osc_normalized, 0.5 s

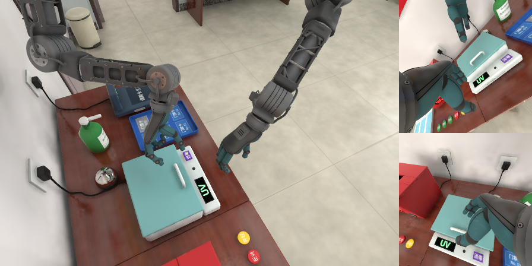R 427 86 222, 32 48 -81, 41 -85 -34, 61, tips 15 9 124, 24 84 126, 6 85 126, -10 40 66. L 427 280 193, 19 9 -98, -44 90 0, 62, tips 15 -8 125, 21 -85 125, 4 -85 126, -13 -86 122. Base. Camera 771 172 809, -58 0 -81, -1 100 1

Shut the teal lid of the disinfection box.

done
